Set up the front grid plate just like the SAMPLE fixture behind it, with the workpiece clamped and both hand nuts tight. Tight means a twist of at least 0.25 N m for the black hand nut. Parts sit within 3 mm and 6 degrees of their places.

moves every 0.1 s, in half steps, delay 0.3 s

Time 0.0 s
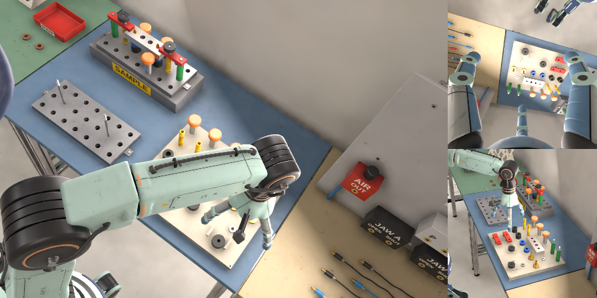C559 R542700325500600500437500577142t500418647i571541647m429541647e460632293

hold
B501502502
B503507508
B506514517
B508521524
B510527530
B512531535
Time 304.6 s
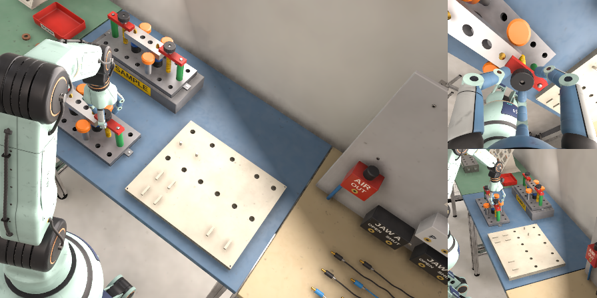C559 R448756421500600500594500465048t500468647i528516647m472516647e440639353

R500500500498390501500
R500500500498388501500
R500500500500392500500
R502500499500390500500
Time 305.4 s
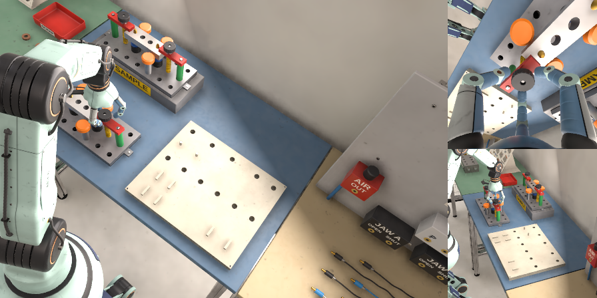C559 R448756421500600500526500596048t500468647i528516647m472516647e440639353

R500500500500388500500
R500500500500390500500
R500500500500390500500
R500500500500390500500
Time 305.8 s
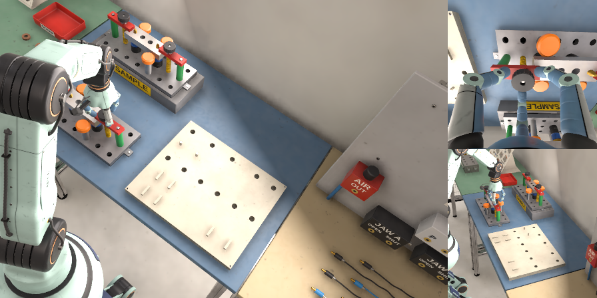C559 R448756421500600500447500585048t500468647i528516647m472516647e440639353

R500500500500390500500
R500500500500390500500
R500500500500390500500
R500500500500388500500
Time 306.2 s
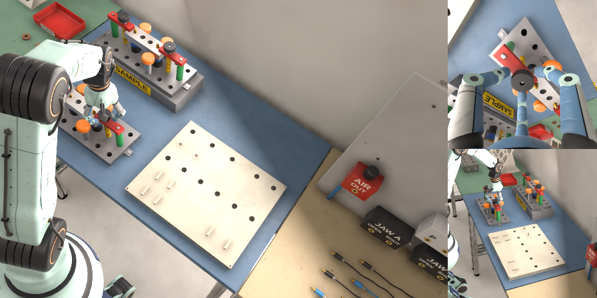C559 R448756421500600500402500519048t500468647i528516647m472516647e440639353

R500500500500390500500
R500500500500394500500
R502500499502412499500
R502500499502434499500
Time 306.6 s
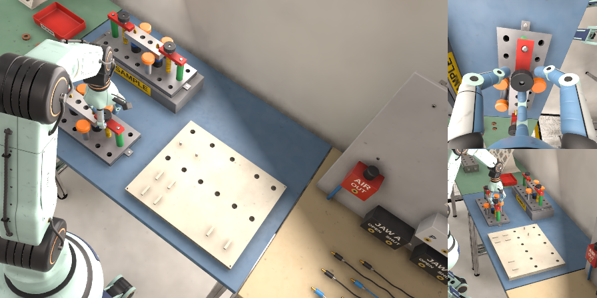C559 R448756421499600500414499448048t500468647i528516647m472516647e440639353

R500498500500464500500
hold
hold
hold
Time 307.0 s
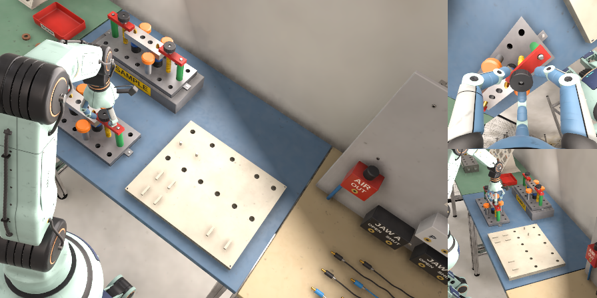C559 R448756420500600500468500405048t500468647i528516647m472516647e440639353

Rt500505500i495497500m505498500
hold
Rt500505500i495497500m505498500
Rt500505500i495497500m505497500
Rt500499500i495497500m501500500
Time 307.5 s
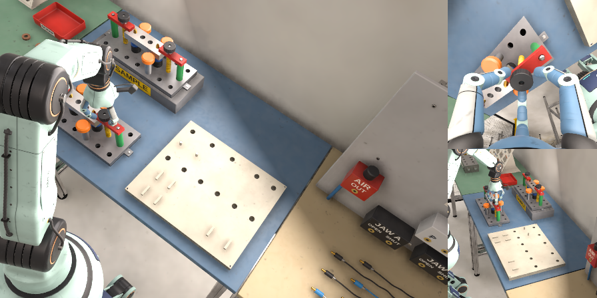C559 R448756421500600500470500405043t500471647i525515647m474515647e440639353

Rt500499500i495497500
Rt500506498i495497497m507496497
Rt500515495i485492492m517490493
R500502500500516500500t500518493i480489489m522488490
R500500500500548500500
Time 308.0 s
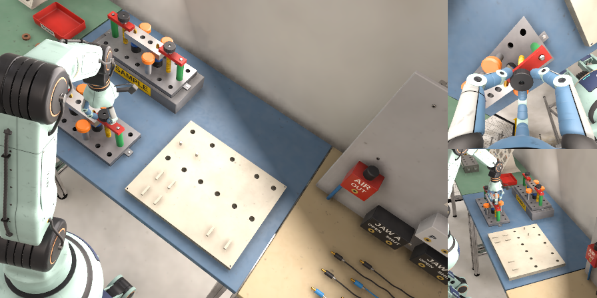C559 R448756421500600500469500405036t500472647i521512647m477514647e440639353

R500500500500578500500m520488490
R500500500500598500500m519487490
R502500499500604500500t500518492i477489487m521485488
R502500499500608500500t500520491i475488485m524484486
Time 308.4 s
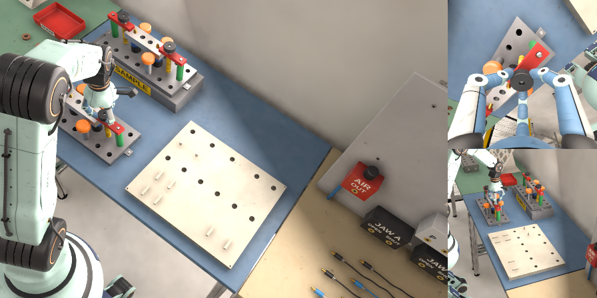C559 R448756421500600500447500415032t500475646i520510646m479514647e440639353

R500500500500610500500t500522490i473486484m526483484
R500500500500610500500
R503500500500608500500t500521490m526482484
R503500500500610500500
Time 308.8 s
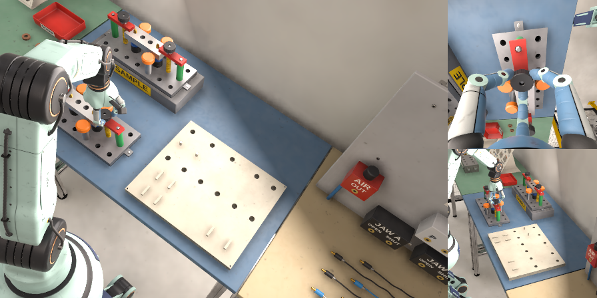C559 R448756421500600500402500478032t500475646i520511646m479514646e440639353

R503500500500612500500
R503500500500612500500i473487484
R503500500500608500500
R503500500500608500500
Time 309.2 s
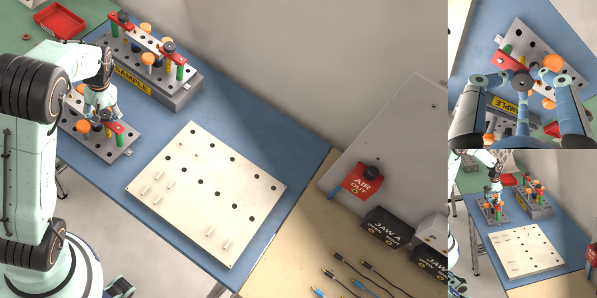C559 R448756421500600500418500557032t500476646i520511646m479514646e440639353

R503500500500608500500
R504500499500612500500
R504500499500612500500i472488484
R503500498500612500500
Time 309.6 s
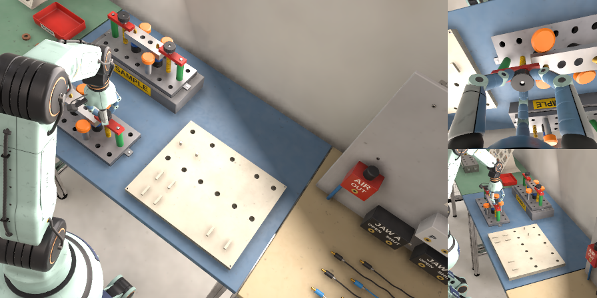C559 R448756421500600500486500599032t500476646i520511646m480514646e440639353

R503500498500610500500
R503500498500610500500
R503500498500610500500
R503500498500610500500i471490484m524481484
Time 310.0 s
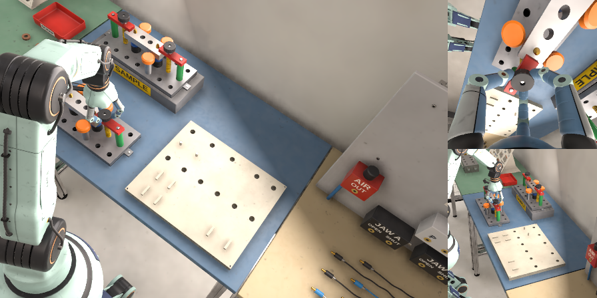C559 R448756421500600500564500577032t500476646i520511646m480514646e440639353

R503500498500610500500
R502500496500610500500i470489483
R502500496500610500500
R502500496500608500500
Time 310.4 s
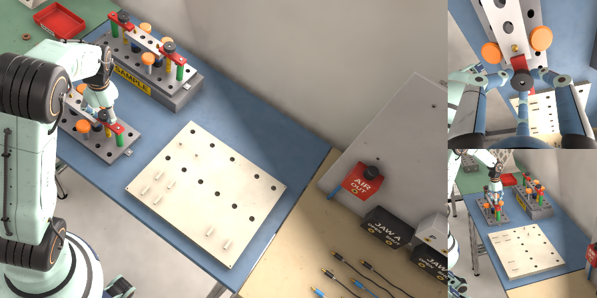C559 R448756421500600500600500505032t500475646i520511646m480514646e440639353

R502500496500610500500
R502500496500610500500
R500500497500602500500t501522490i472490484m526482484
R500500497500580500500
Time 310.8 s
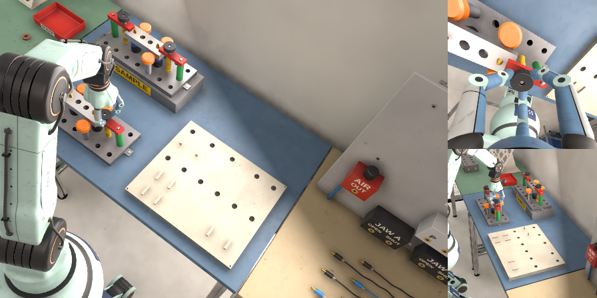C559 R448756421500600500572500430032t500475646i519511646m479513646e440639353

R500500497500552500500
hold
hold
R499500498500500500500
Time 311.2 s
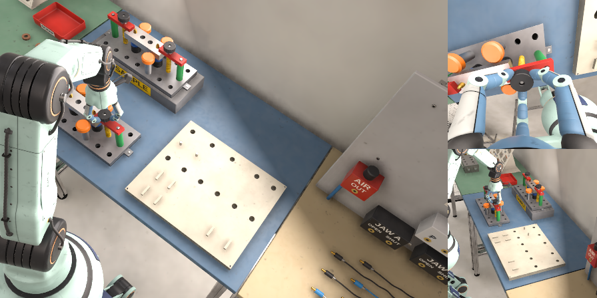C559 R448756421500600500517500401032t500475646i519511646m479513646e440639353

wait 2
Rt500511496i485495494m514491494
Rt500501500i499500500m501500500
Rt500498500i502501500m498501500
Rt500496500i503502500m497502500
Rt500494499i507505499m495503499
Rt500494500
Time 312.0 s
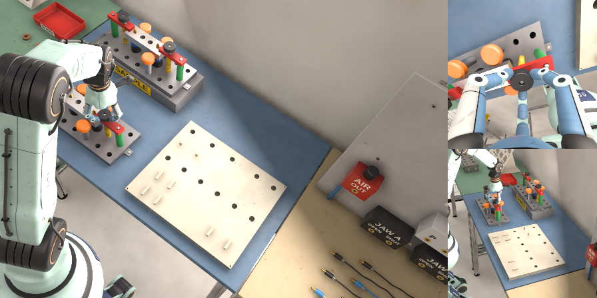C559 R448756421500600500507500400035t500474647i520511647m478514647e440639353

Rt500498500i504503500m497501500
hold
R500500500500482500500
R500500500500452500500
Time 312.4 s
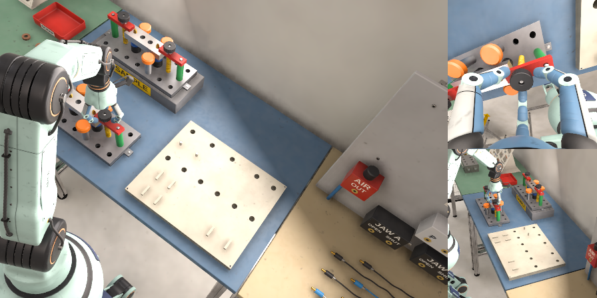C559 R448756421500600500507500400047t500467646i527516646m473516646e440639353

R500500500500422500500
R500500500500402500500
R500500500500392500500
R500500500500388500500
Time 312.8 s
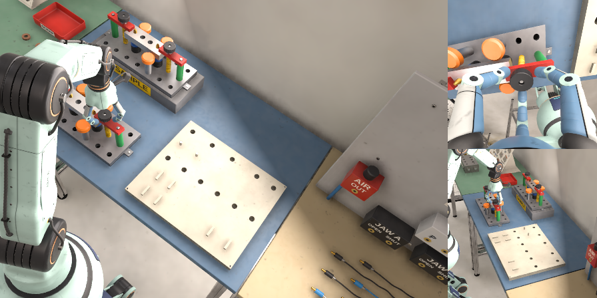C559 R448756421500600500524500403048t500468647i527516646m472516647e440639353

R500500500500390500500
R500500500500390500500
R500500500500388500500
R500500500500388500500
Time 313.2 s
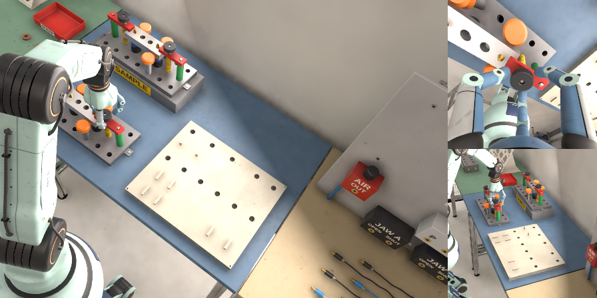C559 R448756421500600500591500458048t500468647i527516646m472516647e440639353

R500500500500388500500
R500500500500388500500
R500500500500390500500
R500500500500388500500
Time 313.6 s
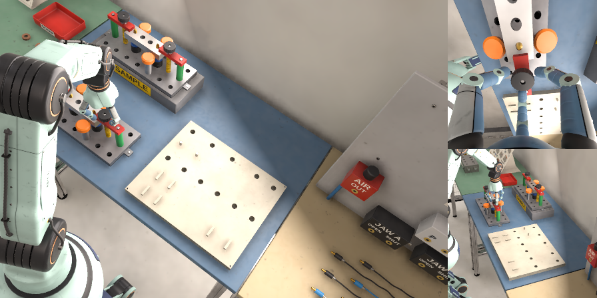C559 R448756421500600500592500540048t500468647i527516646m472516647e440639353

R500500500499386498500
R501500502499388498500
R501500502498386501500
R500500500498390501500
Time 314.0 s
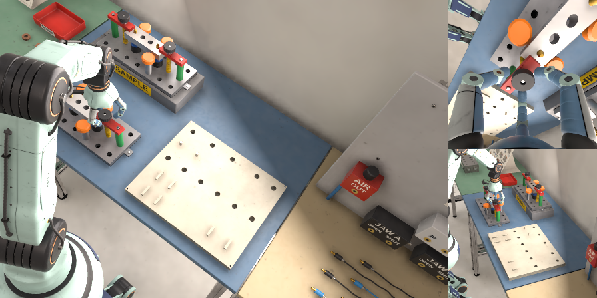C559 R448756421500600500532500595048t500468647i527516646m472516647e440639353

R500500500500388500500
R498500501500390500500
R500500500500388500500
R500500500500388500500
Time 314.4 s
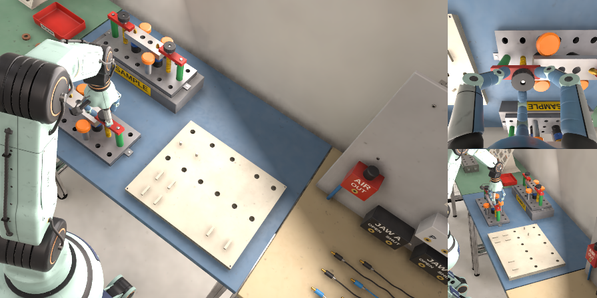C559 R448756421500600500459500591048t500468647i527516646m472516647e440639353

R500500500500386500500
R500500500500388500500
R500500500500390500500
R500500500500390500500
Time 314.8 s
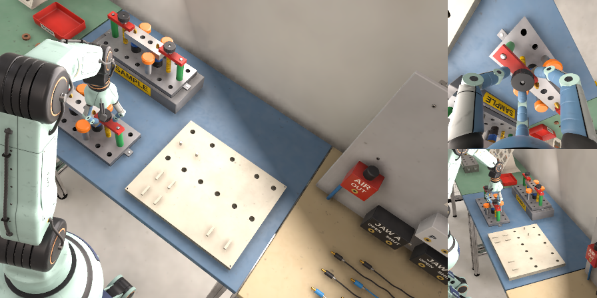C559 R448756421500600500402500520048t500468647i527516646m472516647e440639353

R500500500500400500500
R500500500500420500500
R500500500500448500500
R500500500500476500500
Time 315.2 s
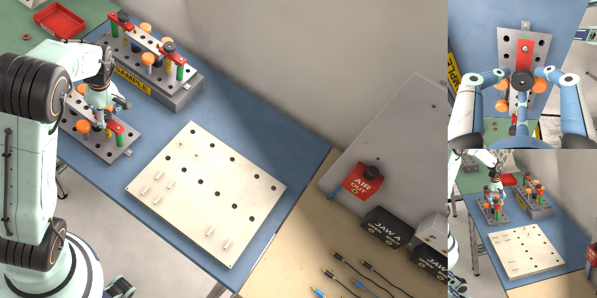C559 R448756421500600500419500441048t500468647i527516646m472516647e440639353

hold
hold
Rt500505500i496497500m504497500
hold
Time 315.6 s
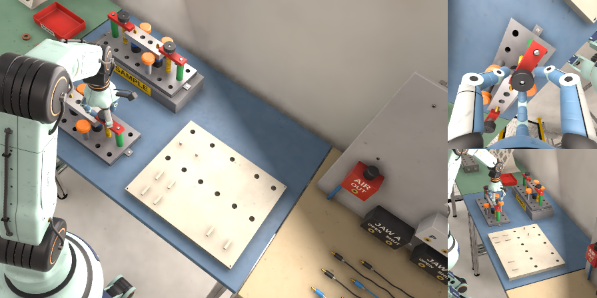C559 R448756421500600499443500418048t500468647i527516646m472516647e440639353

Rt500505500i496497500m504498500
Rt500505500i496498500m505498500
Rt500505500i496498500m504498500
Rt500499500i496498500m501500500
R499500498t500504499i496497499m505497498
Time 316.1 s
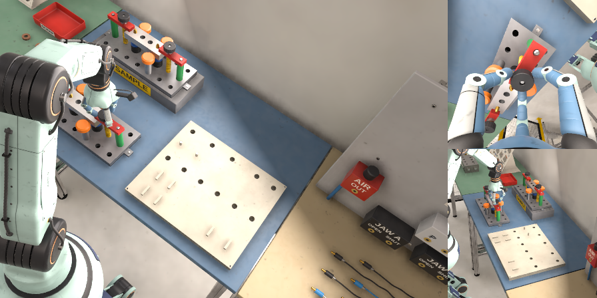C559 R448756421500600500442500418039t500473646i524514646m476514647e440639353

Rt500513495i486492493m516491493
R500500500500506500500t500518493i481489490m521488490
R500500500500530500500
R500500500500560500500t500516493m519489490
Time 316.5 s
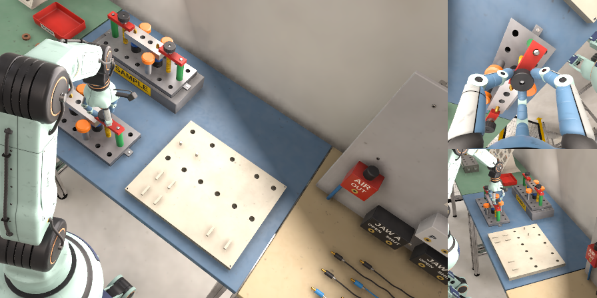C559 R448756421500600500442500418035t500474647i521512647m477513647e440639353

R500500500500584500500
R500500500500598500500
R499500498500606500500t500516493i480490490m519488490
R499500498500606500500t500518492i477488488m522487488
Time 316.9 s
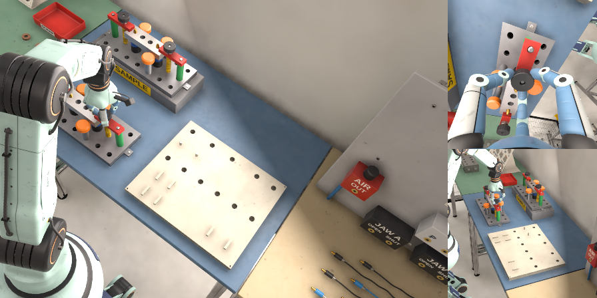C559 R448756421500600500420500440032t500476647i521511646m479512646e440639353

R500500500500604500500t500521490i475487485m524485486
R500500500500606500500t500522489i474486484m526485484
R500500500500606500500
R500498500500604500500t500521490m525485485
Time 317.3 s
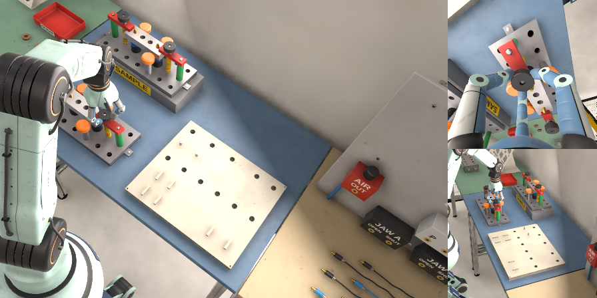C559 R448756421500600500401500513032t500476646i521511646m479512646e440639353

R500498500500604500500
R500498500500606500500
R500498500500606500500
R500498500500604500500
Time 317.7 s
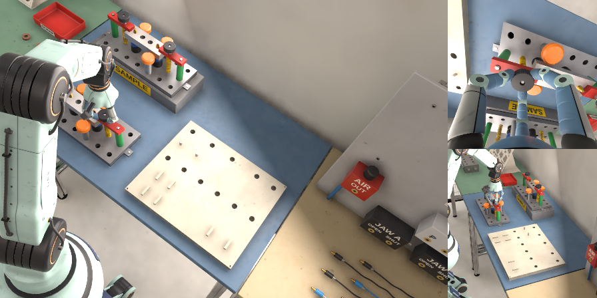C559 R448757421500600500440500580031t500476646i521512646m479512646e440639353

R500498500500606500500t500515493i481490490m518489490
R500498500500606500500t500515494m518489491
R500498500500604500500
R500498500500604500500m517488491
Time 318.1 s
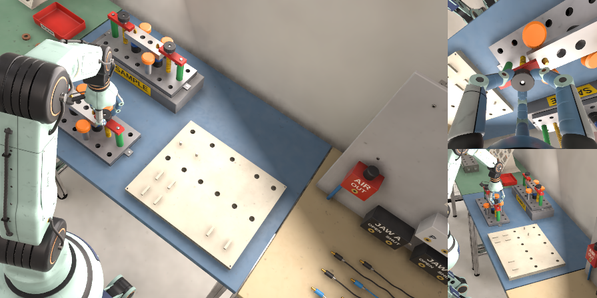C559 R448757421500600500515500599032t500476646i521511646m479512646e440639353

R500500500500604500500t500516493i479491489m518487490
R500500500500606500500t500519491i476490487m520485488
R501498502500606500500t500521490i473489485m522484486
R501498502500606500500i471488484m522482486
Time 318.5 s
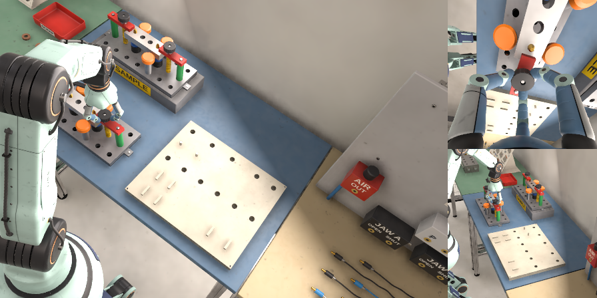C559 R448757421500600500580501559032t500476646i522511646m480513646e440639353

R501498502499606498500t500522489i471489484
R501498502499604498500m521481486
R501498502502588499500
R502498499500564500500i470495485m519477485
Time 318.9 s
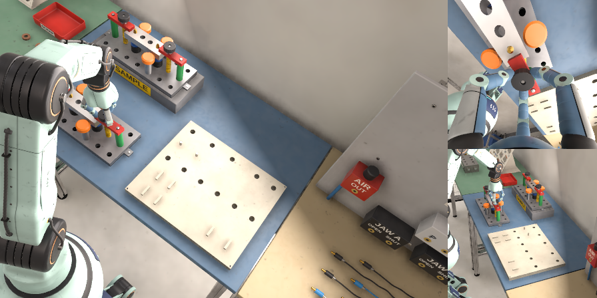C559 R448757421499600500599501485032t500476646i523509646m482514646e440639353

R500498497500536500500i470499485m517473485
Ri469501485m516471485
hold
Rt501520490i468503485m515470484
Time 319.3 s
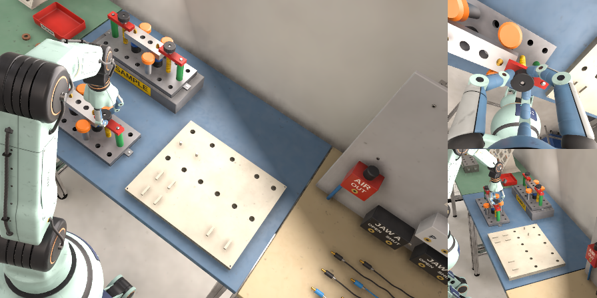C559 R448757421500600500575500434030t500477646i522504645m484518646e440639353

R500498497500502500500
Rt501516493i475500489m515477488
Rt500505498i492499497m506493497
Rt500499500i501500500m500501500
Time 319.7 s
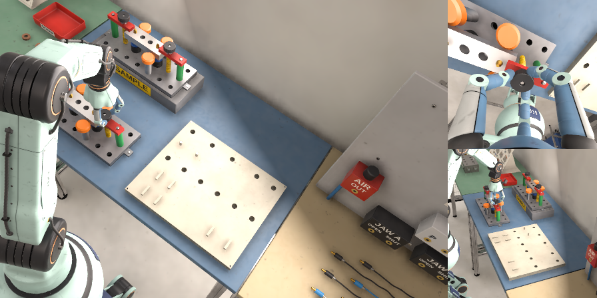C559 R448757421500600500574500433030t500477646i522505645m482517646e440639353

Rt500497500i503501500m498502500
Rt500496500i504503500m496502500
Rt500487500i511511500m486503500
Rt500487500i510514500m487501500
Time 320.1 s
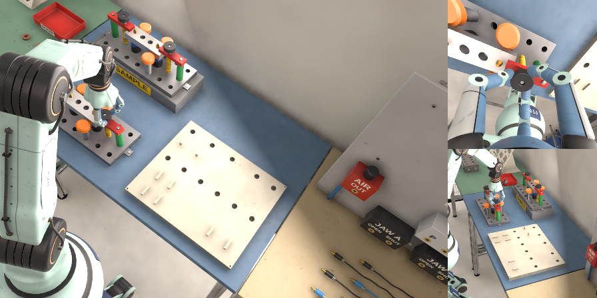C559 R448757421500600500574500432034t500475646i524504646m482519646e440639353

Rt500493500i506510501
Ri501505501m496499500
hold
R500496500
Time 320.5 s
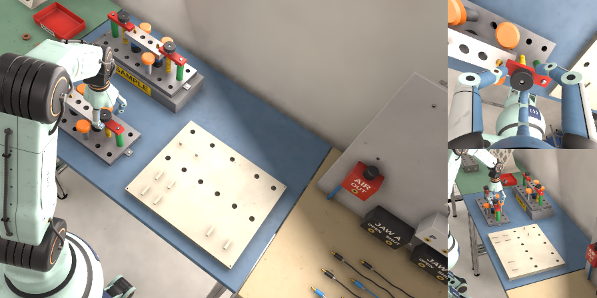C559 R448756421500600500573500432058t500462646i533516646m470520646e440639353

R499476498500498500500
R501454494500494500500
R508430480500478500500
R515418462500460500500
R520418449500444500500
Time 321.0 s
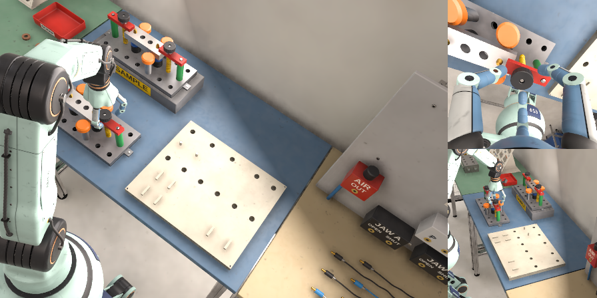C559 R448754421500600500574500432060t500462646i533518647m468519646e440638352

R522424441499432498500
R524430437497426500500
R525438438497428500500
R522452445498436501500
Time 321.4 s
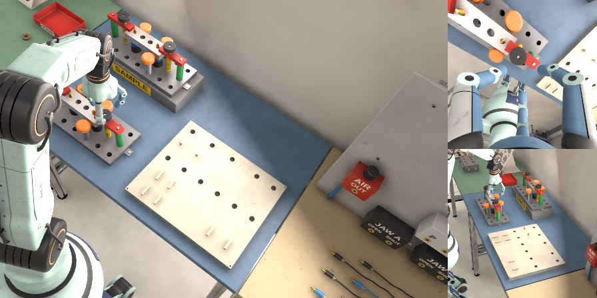C559 R451738414500600501589501455060t500462646i533518647m468519646e438633338

R518464453498446501500
R513486469497464500500
R507504483499480498500
R504506495499492498500
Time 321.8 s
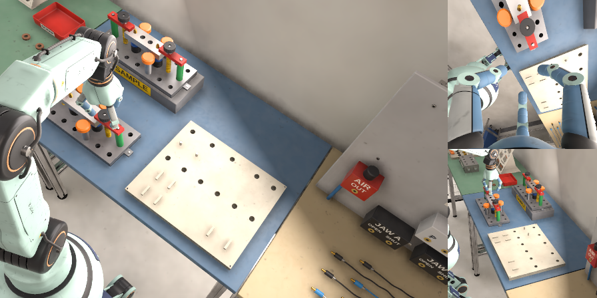C559 R456725402500600501600500501060t500462646i533518647m468519646e435630322

hold
R500500500
R500502500500500500500
hold
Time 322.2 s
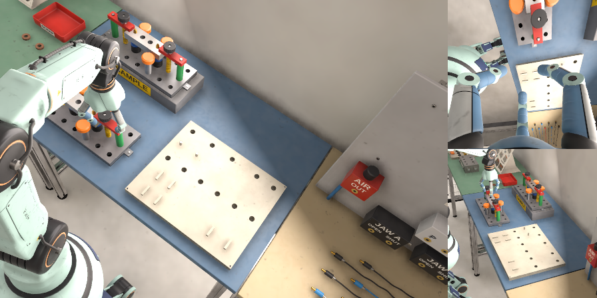C559 R458723396500600500597500524060t500462646i533518647m468519646e433629318

R500500500
hold
hold
hold
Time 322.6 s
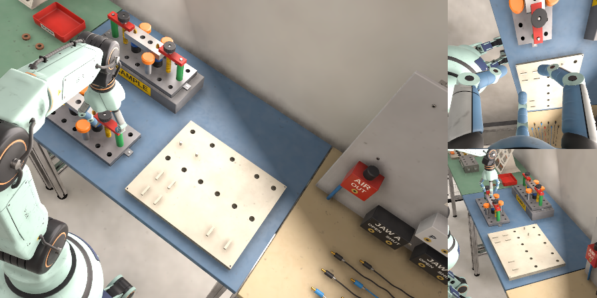C559 R458723396500600500597500525060t500462646i533518647m468519646e433629318

hold
hold
hold
hold
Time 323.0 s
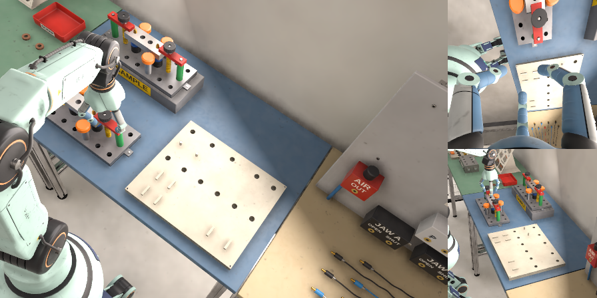C559 R458723396500600500597500525060t500462646i533518647m468519646e433629318

hold
hold
hold
hold
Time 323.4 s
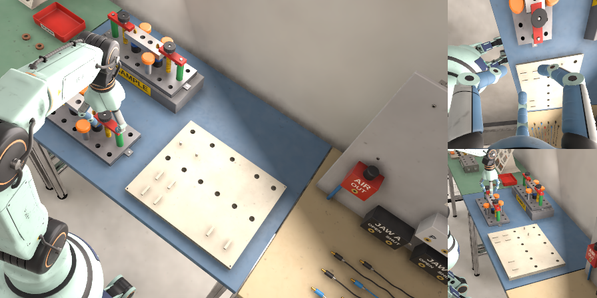C559 R458723396500600500597500525060t500462646i533518647m468519646e433629318

done
